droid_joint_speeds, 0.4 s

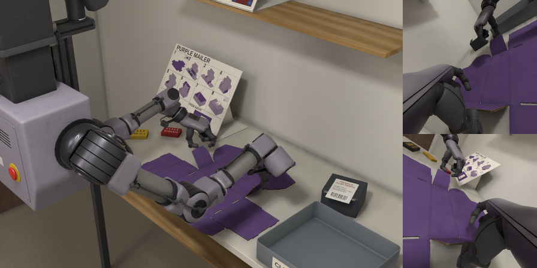R joints 40 2 65 43 -74 -55, 678 -165 823, 15 19 -97, 58 78 24, 22, tips 18 22 107, 23 74 110, 5 43 74, -11 40 66, -27 38 60. L joints 44 -2 58 41 -73 -59, 688 122 823, 14 -20 -97, -53 82 -24, 22, tips 18 -21 107, 23 -74 109, 5 -43 75, -11 -40 66, -27 -38 59. Torso joints 560. Base. Camera -499 -1139 1872, 59 64 -50, 73 -69 -2

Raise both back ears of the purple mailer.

[0.02, -0.02, 0.00, -0.04, -0.03, 0.03, 0.80, -0.007, -0.004, 0.004, 0.000, 0.000, 0.000, 0.000, 0.000, 0.000, 0.000, 0.000, 0.000, 0.000, 0.000, 0.000, 0.02, -0.02, -0.02, -0.05, -0.02, 0.02, 0.80, -0.004, 0.005, 0.004, 0.000, 0.000, 0.000, 0.000, 0.000, 0.000, 0.000, 0.000, 0.000, 0.000, 0.000, 0.000, 0.000, 0.000, 0.000, 0.000]
